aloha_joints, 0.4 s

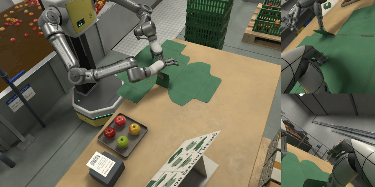R joints 44 29 -28 82 87 -34 -39, 801 -62 899, 39 57 -73, 42 59 69, 104, tips 9 -10 133, 25 112 135, 7 113 135, -11 113 131. L joints 45 34 -52 108 35 -71 36, 649 56 817, 1 0 -100, -83 56 -1, 104, tips 9 7 133, 25 -112 135, 7 -113 135, -11 -113 131. Torso joints 670. Base. Camera 1242 -938 1812, -40 52 -75, 85 52 -10
[0.777, 0.596, -0.913, 1.882, 0.618, -1.231, 0.623, 1.00, 0.009, 0.007, 0.133, 0.025, -0.112, 0.135, 0.007, -0.113, 0.135, -0.011, -0.113, 0.131, 0.762, 0.511, -0.487, 1.425, 1.512, -0.585, -0.677, 1.00, 0.009, -0.010, 0.133, 0.025, 0.112, 0.135, 0.007, 0.113, 0.135, -0.011, 0.113, 0.131, 0.670, 0.000, 0.000, 0.000]

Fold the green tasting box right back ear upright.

[0.776, 0.595, -0.916, 1.873, 0.625, -1.233, 0.620, 1.00, 0.008, 0.010, 0.133, 0.025, -0.112, 0.135, 0.007, -0.111, 0.137, -0.011, -0.113, 0.131, 0.821, 0.458, -0.593, 1.348, 1.345, -0.598, -0.531, 1.00, 0.009, -0.009, 0.133, 0.025, 0.112, 0.135, 0.007, 0.112, 0.136, -0.011, 0.113, 0.131, 0.670, 0.000, 0.000, 0.000]
